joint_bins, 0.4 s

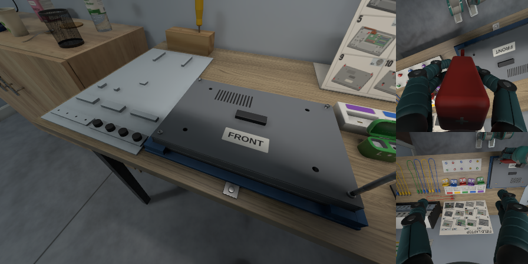R joints 150 92 -101 89 -61 115 119, 397 -388 485, 0 0 -100, 0 100 0, 126, tips 0 -75 146, 12 74 147, -12 74 147. L joints 114 15 -80 96 -83 83 171, 316 -139 176, -2 0 -100, 40 92 -1, 35, tips 0 26 144, 12 -25 146, -12 -25 145. Torso joints 454. Base. Head 22 49. Camera 178 29 236, 61 24 -75, 37 -93 0

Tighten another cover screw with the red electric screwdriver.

128 128 128 128 128 128 128 255 128 128 128 128 128 128 128 128 128 128 127 128 127 129 129 128 40 128 128 128 128 128 128 128 128 128 128 128 128 128 128 128
